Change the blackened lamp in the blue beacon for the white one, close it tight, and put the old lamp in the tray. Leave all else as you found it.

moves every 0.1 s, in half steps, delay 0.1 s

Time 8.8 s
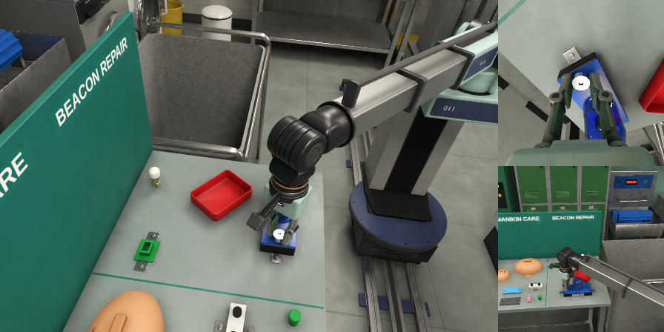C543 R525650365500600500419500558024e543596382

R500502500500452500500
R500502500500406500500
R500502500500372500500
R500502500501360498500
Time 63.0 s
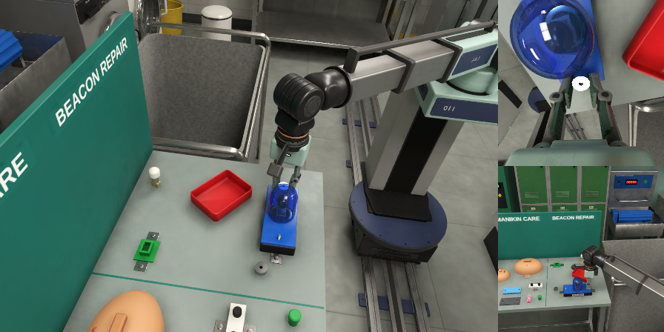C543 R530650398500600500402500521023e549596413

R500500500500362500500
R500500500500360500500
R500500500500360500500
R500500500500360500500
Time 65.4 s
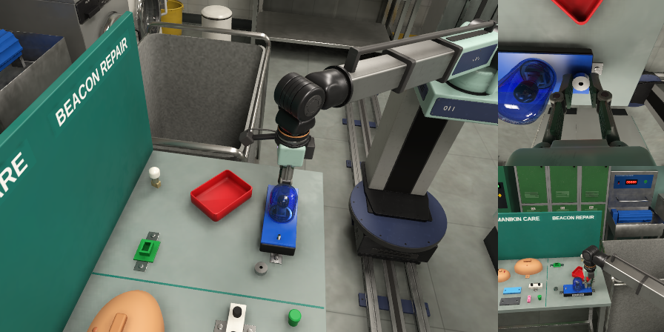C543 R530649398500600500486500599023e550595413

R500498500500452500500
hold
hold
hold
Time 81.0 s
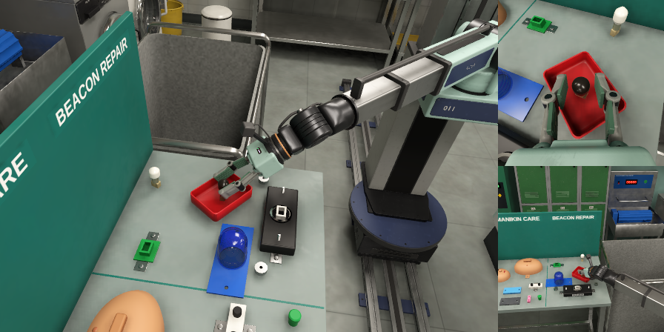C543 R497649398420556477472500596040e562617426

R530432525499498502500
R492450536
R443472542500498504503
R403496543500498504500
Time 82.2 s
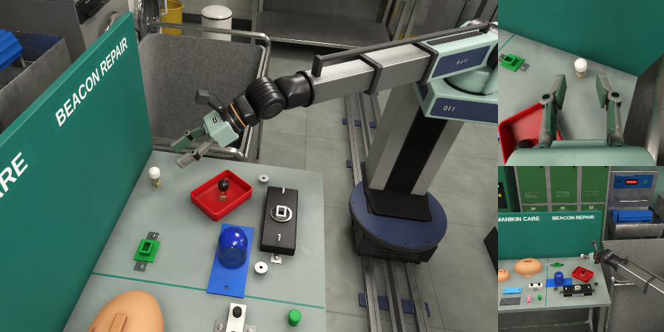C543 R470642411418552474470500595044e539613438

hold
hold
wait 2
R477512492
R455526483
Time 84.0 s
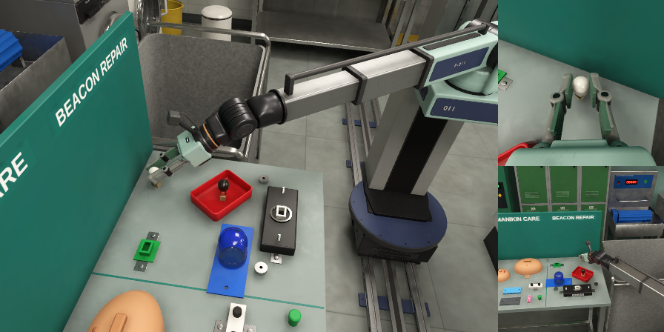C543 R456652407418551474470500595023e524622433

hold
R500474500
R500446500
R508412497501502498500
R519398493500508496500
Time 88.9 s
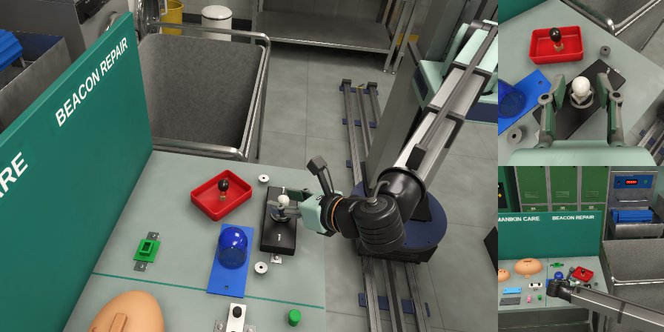C543 R528643381444551565575500566046e575613364

R503428470493472488500
R495446463492460485500
R488468459491452487511
R480492458492448489500
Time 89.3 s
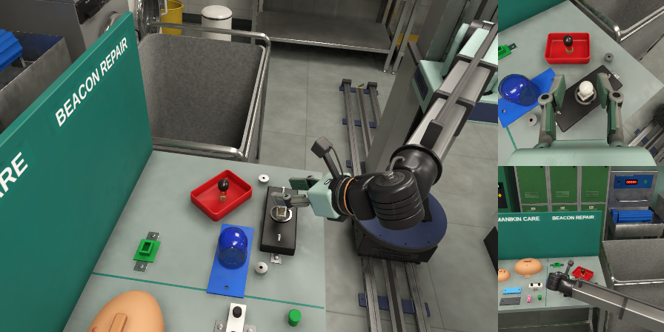C543 R528632376438558552563498578046e578600367

R473502459493446492521
R470510460494446495500
R467516462494446499517
R468522465496446503500
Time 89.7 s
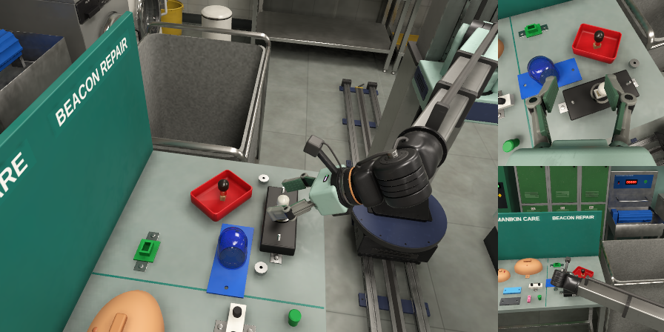C543 R523633369427563528535499594070e579599374

R467526467497446507500
R465528471498446510500
R466528473498448514500
R466530478500450518500
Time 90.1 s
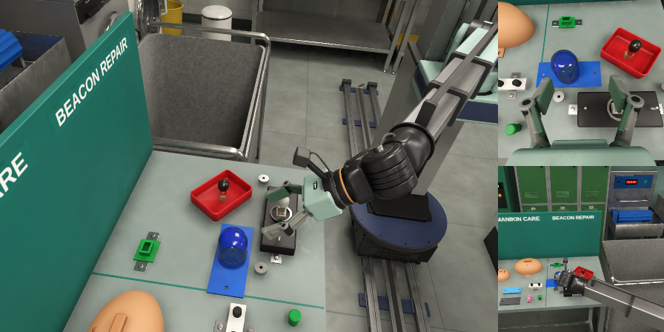C543 R517637363420560502503501600078e578605382

R472530480500456518500
R480520486500470513500
hold
hold
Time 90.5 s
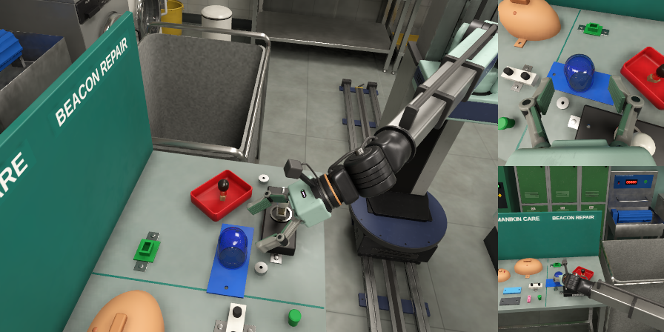C543 R512642360416552483480500598078e576612388

hold
hold
R482518496
R466538493
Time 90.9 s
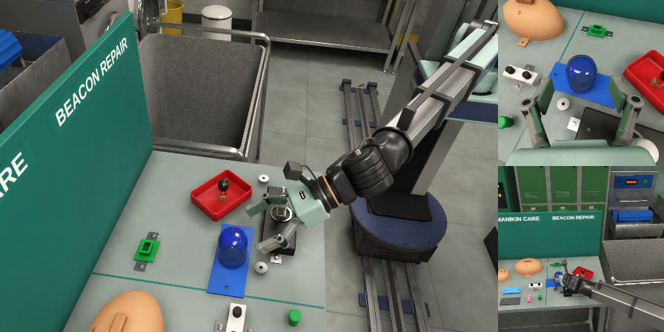C543 R512642359416552482479500598078e576613388

R448554489
R445556490
R451548491
R461538493
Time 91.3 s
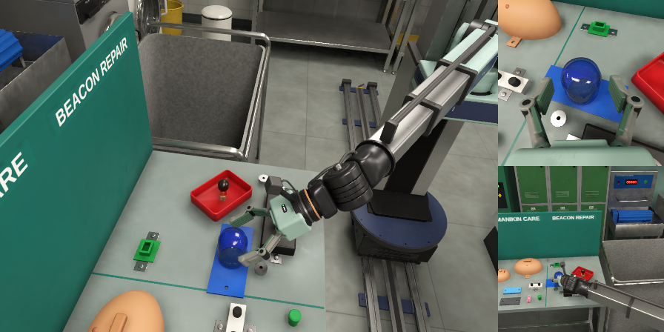C543 R503651358416552482479500598078e567621386

R478522494
R490510498
hold
R500500500500500500471
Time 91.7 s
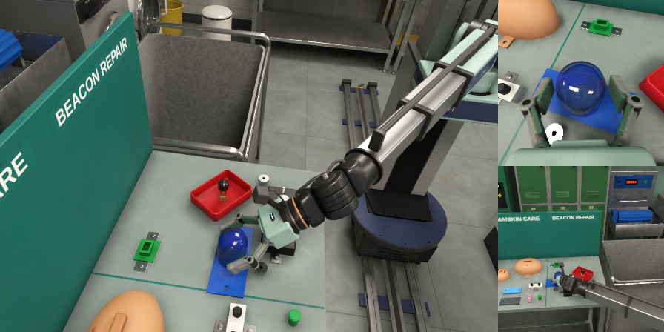C543 R500654357416552482479500598078e565623385

hold
hold
hold
hold
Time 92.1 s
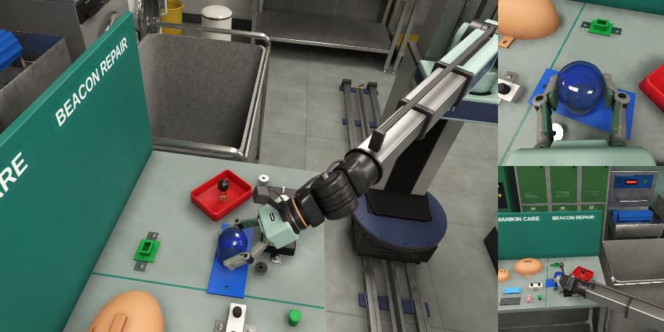C543 R500654357416552482479500598056e565623385

hold
hold
R500500500500500500490
hold
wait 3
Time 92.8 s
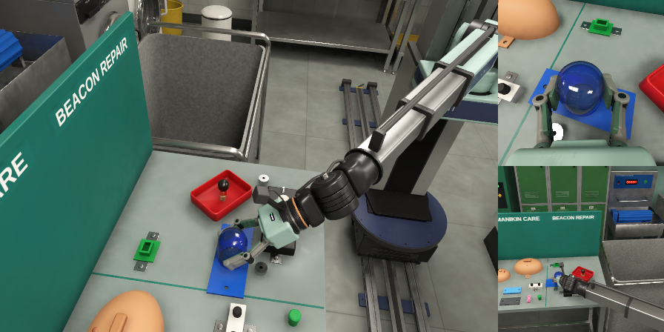C543 R500654357416552482479500598056e565623385

hold
R500476500
R500448500
R500410500
R503390504
R514382513
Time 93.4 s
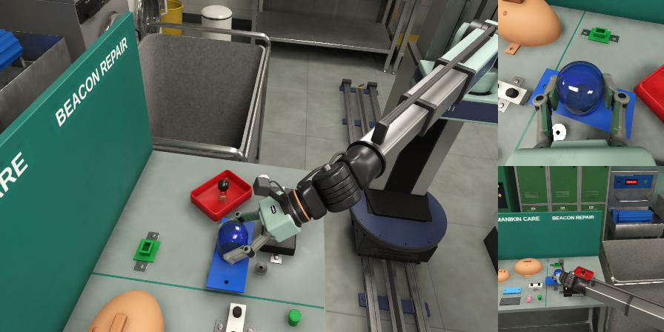C543 R500644357416552482479500598056e565612385

R530392530
R557426553
R578462574
R592486587
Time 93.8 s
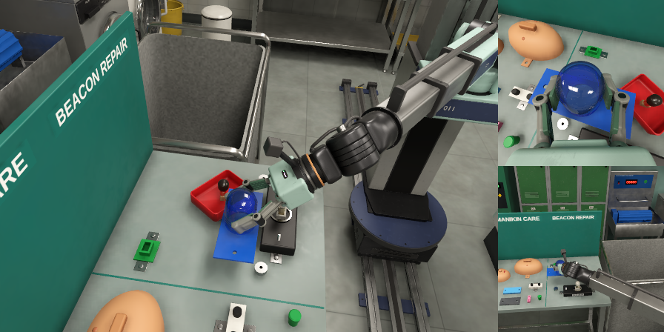C543 R506627363417552482479500598056e573600393

R594500588
R583522578
R566544562
R540564538
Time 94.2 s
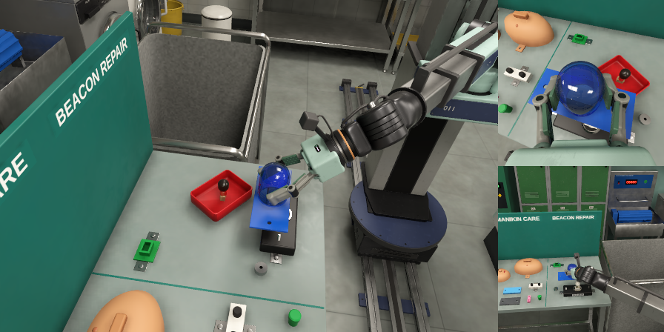C543 R522628378416552482479500598056e588602407

R518570517
R505562503
R500548500
R500526500
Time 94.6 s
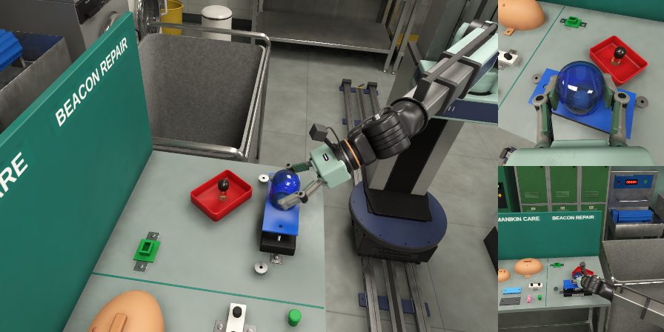C543 R525640381416552482479500598056e590612410

R500512500
hold
hold
hold
R500500500
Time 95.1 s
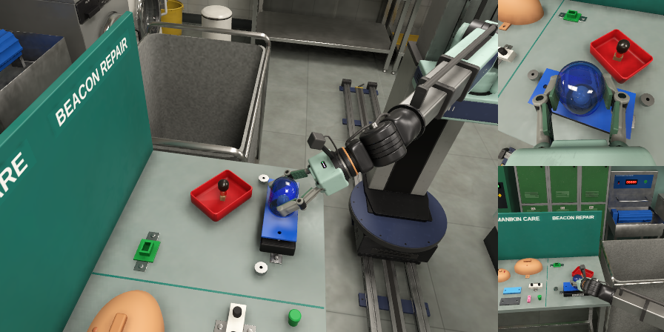C543 R525642381416552482479500598056e590613410

R500502500
R499506502
R499508502
R500510500
R500510500
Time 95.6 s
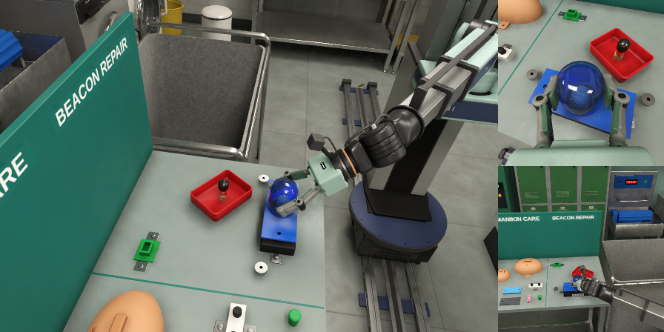C543 R525643381416552482479500598056e590614410

R500512500
R500512500
R500512500
R500512500
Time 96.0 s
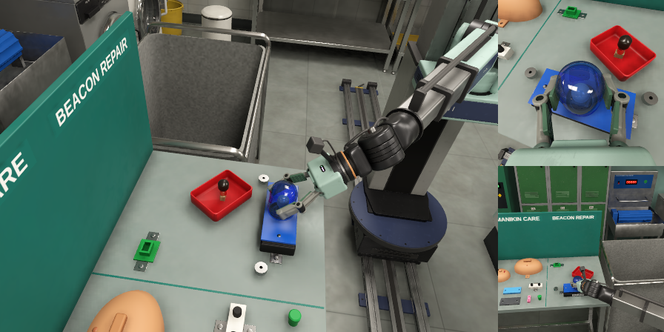C543 R525645381416552482479500598056e590616410

R500510500
R500510500
hold
hold
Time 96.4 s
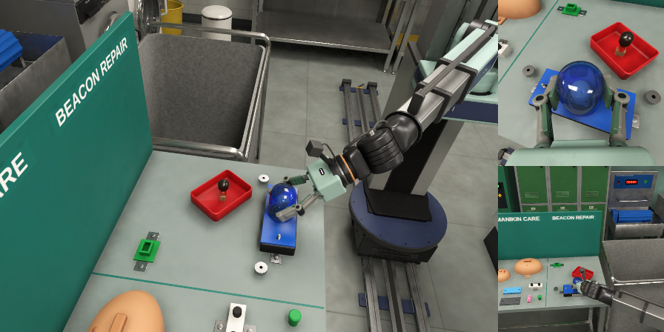C543 R525647381416552482479500598056e590617410

hold
R500502500500500500522
hold
hold
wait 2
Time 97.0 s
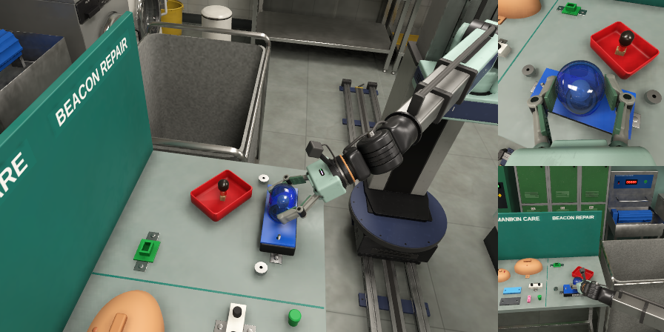C543 R525647381416552482479500598078e590618410

hold
R512492503
R532478506
R560466517501500494500
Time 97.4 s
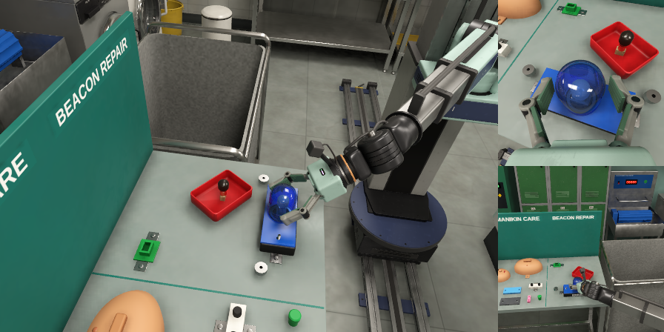C543 R527646381416552482479500598078e592616410

R584458528500502485500
R582466543503504470500
R562482551503504460500
R528502557504506449487
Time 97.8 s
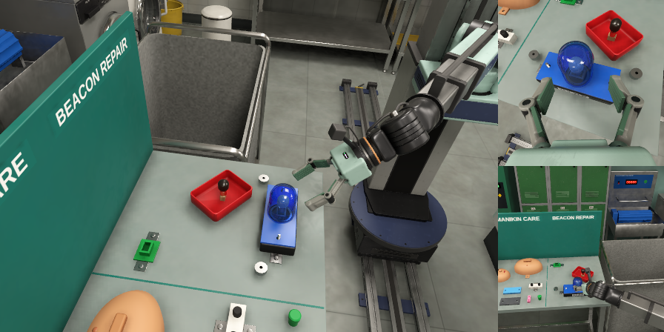C543 R541640388424563484481502598078e600606416

R498514561505506447500
R473518562506508445474
R459522560506508445500
R449522558506508445473
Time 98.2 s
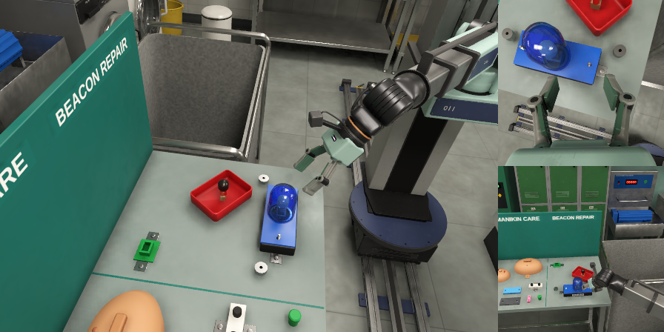C543 R538643399448584489487504599051e586598422

R444522553507508446500
R440522549507508446500
R437522546510510445500
R437522541508510449500
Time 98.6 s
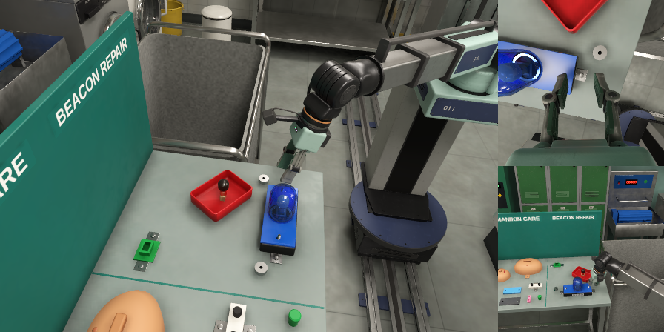C543 R528647408477597495493504600038e561595425

R442518535510508454500
R458514524507506466500
R476506513
hold
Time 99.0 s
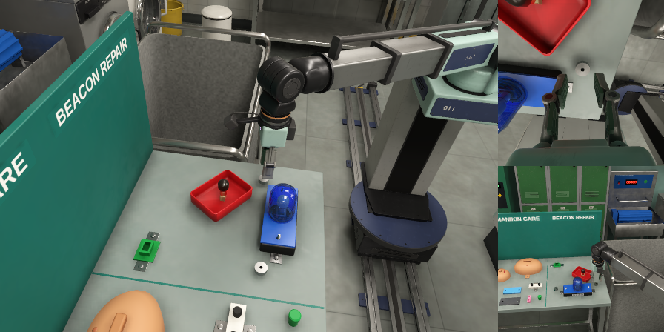C543 R520650412500600500497500600038e541595426

R499500502
hold
hold
R500520500
R500540500
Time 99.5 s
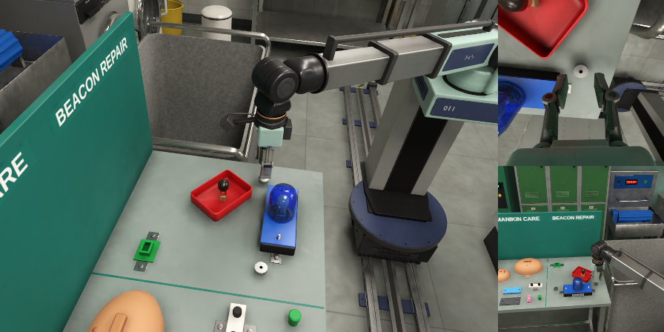C543 R520650413500600500497500600038e541596426

R500552500
R500546500
R500530500
hold
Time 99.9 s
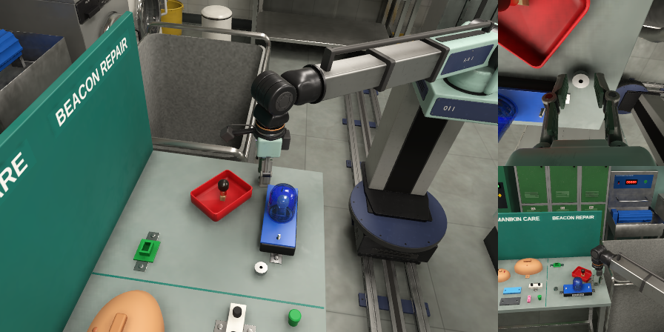C543 R520658413500600500497500600038e541603426

hold
R500500500500500500475
hold
hold
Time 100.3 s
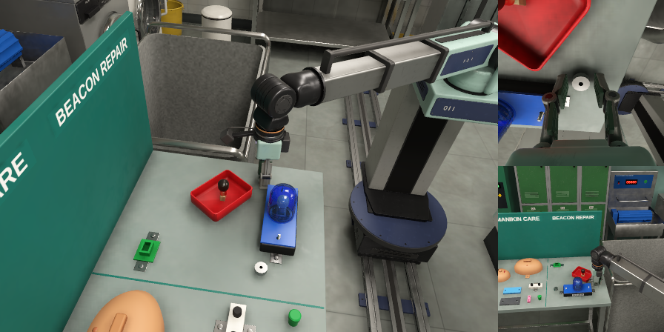C543 R519659413500600500497500600027e541603426

hold
hold
hold
R500476500
R502450496500498500500
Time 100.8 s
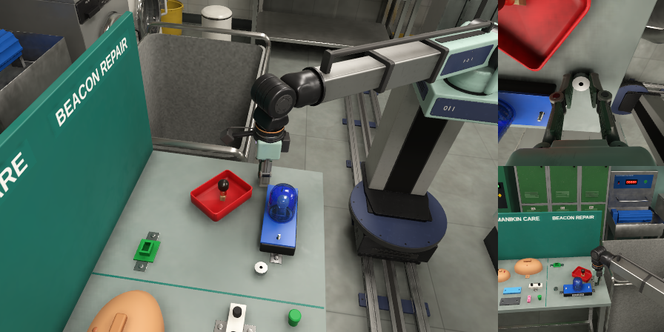C543 R519659413500600500498500600023e541603426

R512426484500486500500
R526424464500472500500
R541448440500456500500
R550474426500448500500
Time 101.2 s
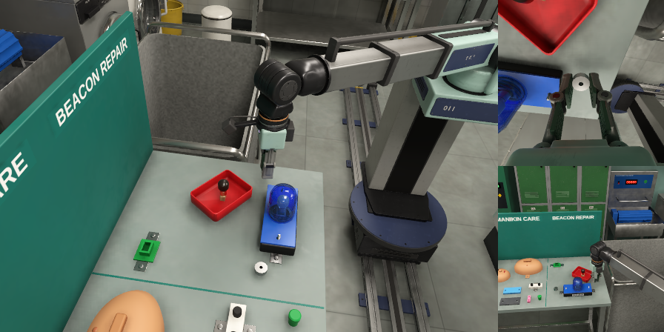C543 R522647409500600500487500599023e544592421

R544500434500454500500
R531512453500466500500
R515512476
R507508490498492499500
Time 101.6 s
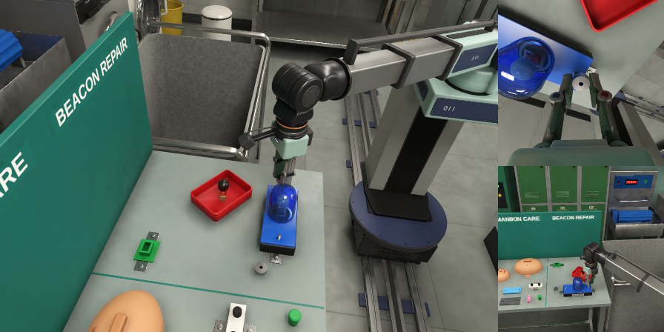C543 R529646398500600500462499593023e549593413

hold
hold
hold
hold
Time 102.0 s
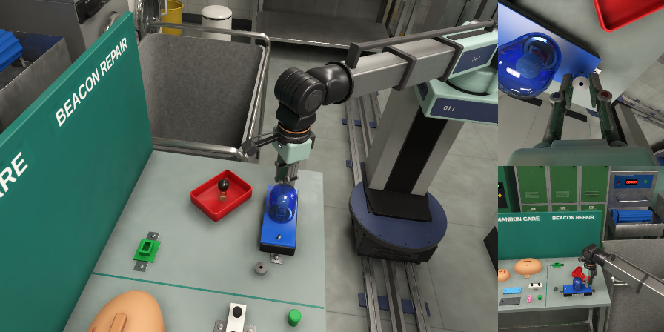C543 R530647398500600500461500592023e549593413

hold
R500502500
R500506500
R500508500
R500510500
R500510500
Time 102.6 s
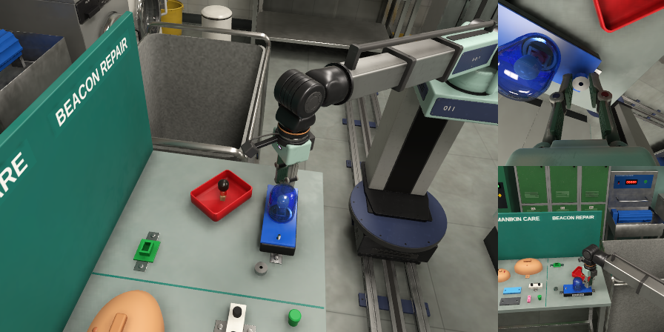C543 R530648398500600500461500592023e549594413

R500512500
R500510500
R500508500
R500504500
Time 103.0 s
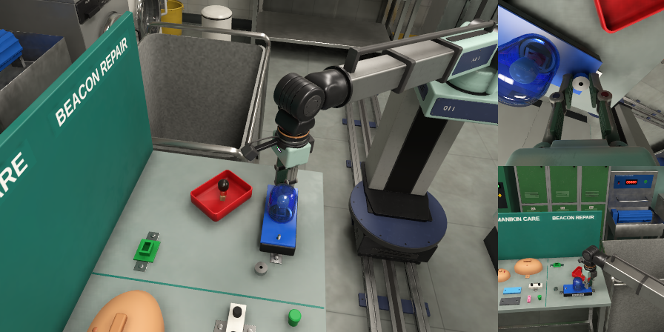C543 R530650398500600500461500592023e549596413

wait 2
R500504500500548500500
R500504500500594500500
R500504500500630500500
R500504500500640500500
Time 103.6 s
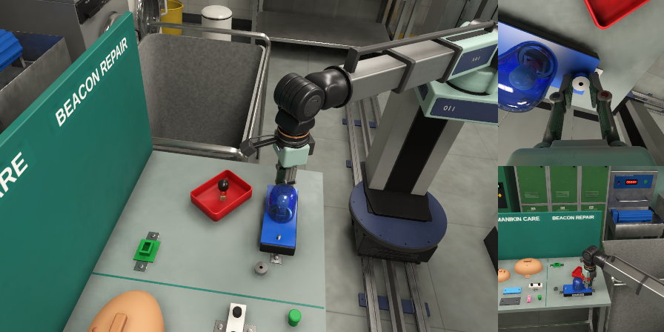C543 R530650398500600500492500600023e549596413

R500504500500644500500
R500504500500644500500
R500504500500644500500
R500504500500644500500
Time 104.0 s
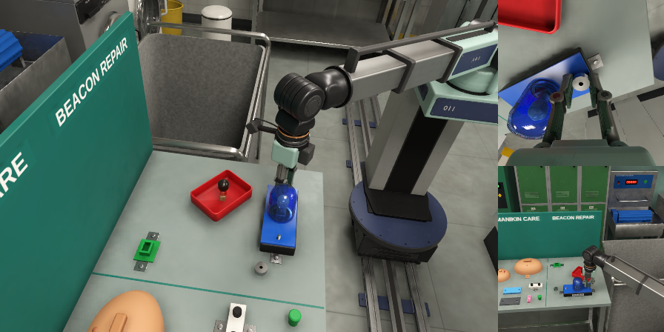C543 R530650398500600500570500571023e550596413

R500504500500644500500
R500504500500644500500
R500504500500644500500
R500504500500644500500
